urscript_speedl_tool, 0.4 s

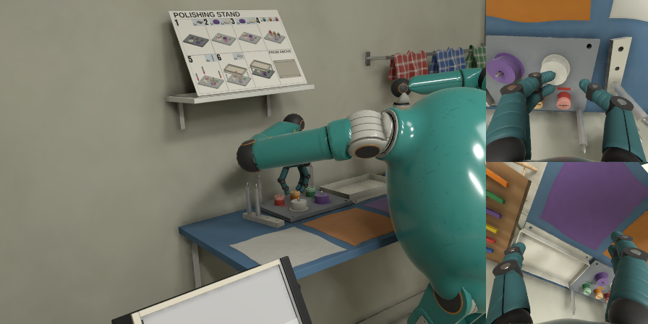R 561 377 1726, 0 100 -1, -39 -1 -92, 126, tips 0 -75 146, 12 74 147, -12 74 147. L 146 460 1614, -4 100 9, -86 1 -51, 37, tips 0 28 146, 12 -26 147, -12 -27 146. Base. Camera 558, -2 21 98, 100 7 0

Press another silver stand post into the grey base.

speedl(in_tool([0.000, 0.000, 0.000, 0.00, 0.00, 0.00]), a=5) # right
rq_move(0) # right
set_thumb([0.000, 0.000, 0.000]) # right
set_index([0.000, 0.000, 0.000]) # right
set_middle([0.000, 0.000, 0.000]) # right
speedl(in_tool([0.020, 0.141, 0.017, 0.00, 0.05, 0.00]), a=5) # left
rq_move(179) # left
set_thumb([0.000, 0.000, 0.000]) # left
set_index([0.000, 0.000, 0.000]) # left
set_middle([0.000, 0.000, 0.000]) # left
set_base([0.000, 0.000, 0.000])
